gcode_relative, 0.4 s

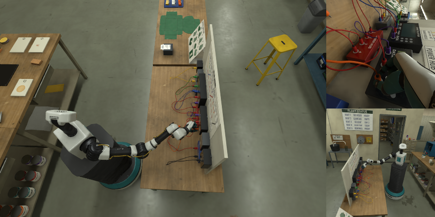R 682 -555 203, 48 -60 -64, 78 63 0, 3, tips 17 34 124, 16 59 125, 6 45 63, -10 43 56, -22 42 50. Base. Camera 159 -759 1562, 31 35 -88, 68 -73 -5

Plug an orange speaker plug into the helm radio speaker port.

G91 G1 X2.4 Y-5.5 Z0.8 A0.3 B0.1 C0.0 S0.0
